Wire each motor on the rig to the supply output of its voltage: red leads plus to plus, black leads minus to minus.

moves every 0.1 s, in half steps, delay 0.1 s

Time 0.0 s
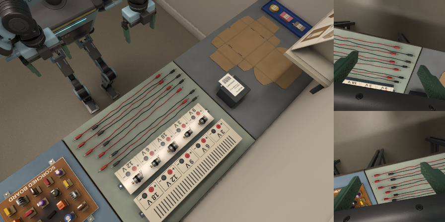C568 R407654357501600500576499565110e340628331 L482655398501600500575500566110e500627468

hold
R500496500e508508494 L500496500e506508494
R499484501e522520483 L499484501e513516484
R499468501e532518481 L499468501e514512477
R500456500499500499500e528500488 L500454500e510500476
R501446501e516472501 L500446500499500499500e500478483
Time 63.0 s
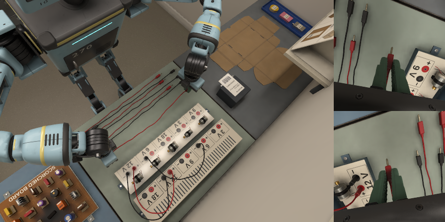C568 R454705284499600498439500579010e381630281 L538705363502600502574500433010e552630436

R539460486518520471500 L515460465472482520500
R538466491515522474500 L513464464474482517500
R539462492514524475500 L513462461475480516500
R541466496513526474500 L514464457477478514500
R541472499511528475500 L515466452477476514500
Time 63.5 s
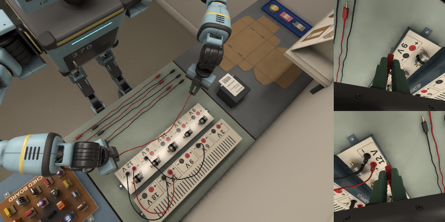C568 R464695281525596512456500590010e375631281 L541695354485596477584500446010e553632443

R543478503508528475500 L514468445477476511500
R544480507507530477500e494498500 L515470441478474510500
R543484511506530478500e499492501 L514472435479474508500e499496480
R543488511503530479500 L513474434479472506500e497492476
R543490514502532480500 L514474433480472504500e497496473
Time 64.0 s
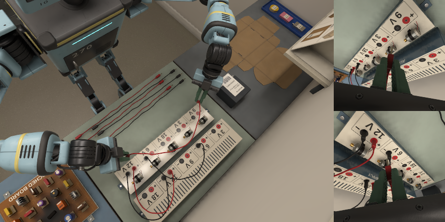C568 R475689282548587509481500598010e373632281 L545687339483587454594501467010e553633441

R544494517502534480500 L516478431480472504500e497498468
R545496518499534480500 L517480427482472503500e493492462
R545496518497534482500 L515476425480472501500
R544498520497534482500 L515478425480472501500
R542510519497534482500 L515492428482470500500
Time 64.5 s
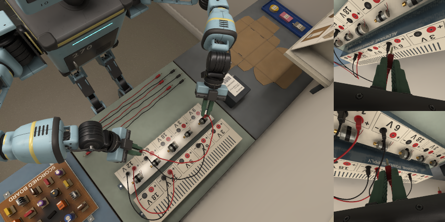C568 R488687286564577492512501599010e378630281 L549680319495577436600500492010e552631432

R542522516496534483500 L516506431483470498500
R536544513495532485500 L515524438486472498500
R523572510496524489500 L509556463491480498500e491522462
R510590504500514494500 L503580487496488499500e496532478
R500586500500508497500 L501578499e499536489
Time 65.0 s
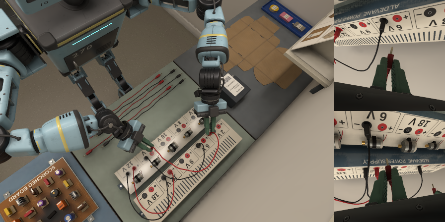C568 R497696291568567471539500592010e390641281 L552684303513568428599500517010e549633419

R499566499499504499500 L500558500500496500500e498528490
R499538501 L500536503
R500510500500502500500
L500502503
hold
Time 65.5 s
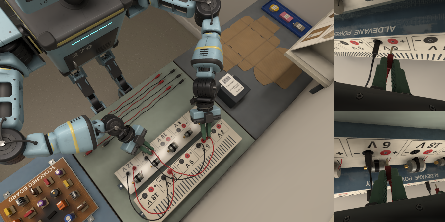C568 R497711290567567468543500590010e392650282 L553697303515567428598500520010e548639417

hold
hold
hold
R500504500 L500504500
R500512500 L499512499
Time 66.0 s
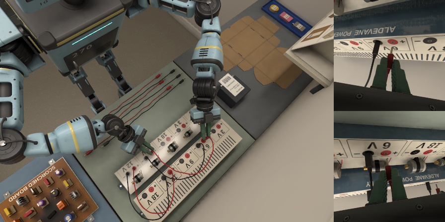C568 R497711291567567468543500590010e392650282 L553698303515567428598500520010e548639417

R500520503 L499520499
R499524501 L499524499
R500526500 L500526500
R500528500 L500530500
R500532500 L500532500
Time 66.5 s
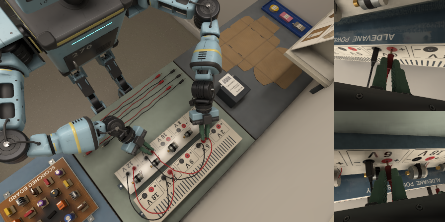C568 R497715291567566467543500590010e392654283 L552702303515567427598500520010e548642417

R500532500 L500530500
R500534500 L500536500
R500536500 L500534500
L500536500
hold
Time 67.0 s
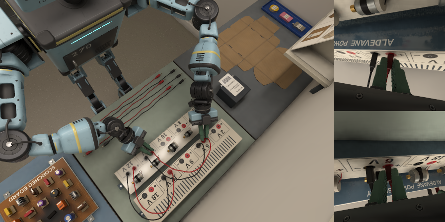C568 R497718291569565466544501590010e392657283 L552704303516565426598500521010e548645417

hold
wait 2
R500514500 L501518499
R500500500 L501502499
R500496500 L500498500
hold
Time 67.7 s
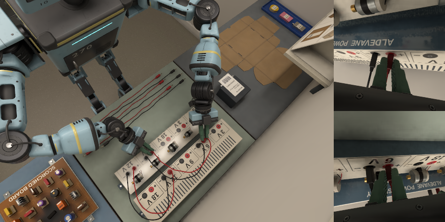C568 R497718291568566467543500590010e392656283 L552704303515566427598500520010e548644417

L500498500
hold
R499496501500500500510 L500498500500500500510
R499498501500500500509 L500500500500500500509
R499504501 L500504500
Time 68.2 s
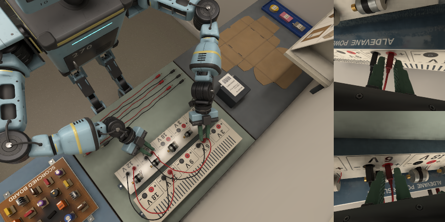C568 R497717291567567468543500590019e392656283 L552704303515567427598500520020e548644417

R500508500
L500504500
hold
hold
hold
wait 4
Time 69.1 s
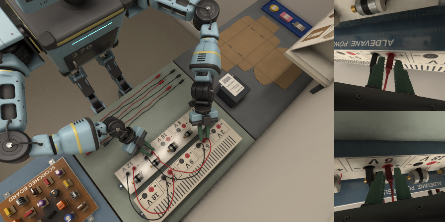C568 R497718291567567468543500590019e392656283 L552704303515567428598500520019e548644416

L501502501
hold
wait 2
R489492504499496504500 L494484519504502498500
R479482508498494509500 L491464540508504497500
R471470512498494511500 L487442560511506496500
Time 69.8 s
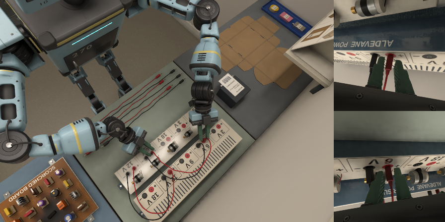C568 R496718291566568468542501591019e392655283 L552704304515568428598499520019e549643418

R464466516498492514500 L483438570514508496500e514444557
R460466515497488521500e487442494 L482442578521510494500e508438555
R456470514496484529500e494432498 L482454580528514493500e503444548
R455472511495482530500 L484462576529516491500
R457482510495482533500 L485480572531516492500
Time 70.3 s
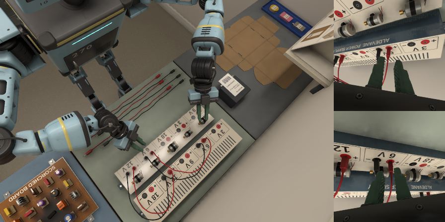C568 R487709295557577472532510594019e388642281 L548688323514578439599491511019e551629432

R459484507495482533500 L486486565531516492500
R462486507495482533500 L485492559532516491500
R462488507495482533500 L487494558532514491500
R465488506495482533500 L486496555532514491500e493472502
R465488506496484531500 L488500553532516491500e493474499
